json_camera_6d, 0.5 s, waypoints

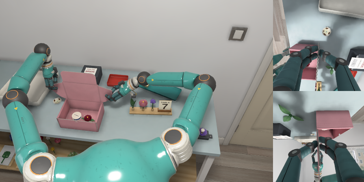R -150 25 1264, -81 37 46, -7 71 -70, 0, tips 0 -8 145, 12 7 146, -12 6 146. L -450 -26 1272, 0 71 70, 12 -70 71, 0, tips 0 7 145, 12 -7 146, -12 -8 146. Base. Camera 1068, 0 -70 -71
{"right": {"position": [-0.150, 0.025, 1.264], "rotation": [0.586, 0.599, 0.546, -0.071, 0.710, -0.701], "gripper": 0.000, "thumb": [0.000, -0.008, 0.145], "index": [0.012, 0.007, 0.146], "middle": [-0.012, 0.006, 0.146]}, "left": {"position": [-0.450, -0.026, 1.272], "rotation": [-0.993, -0.083, 0.088, 0.120, -0.698, 0.706], "gripper": 0.000, "thumb": [0.000, 0.007, 0.145], "index": [0.012, -0.007, 0.146], "middle": [-0.012, -0.008, 0.146]}, "base": [0.000, 0.000, 0.000]}

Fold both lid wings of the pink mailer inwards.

{"right": {"position": [-0.149, 0.026, 1.266], "rotation": [0.593, 0.594, 0.544, -0.071, 0.711, -0.700], "gripper": 0.000, "thumb": [0.000, 0.006, 0.137], "index": [0.012, -0.006, 0.141], "middle": [-0.012, -0.004, 0.141]}, "left": {"position": [-0.450, -0.026, 1.272], "rotation": [-0.993, -0.082, 0.087, 0.120, -0.699, 0.705], "gripper": 0.000, "thumb": [0.000, -0.008, 0.137], "index": [0.012, 0.005, 0.140], "middle": [-0.012, 0.005, 0.141]}, "base": [0.000, 0.000, 0.000]}
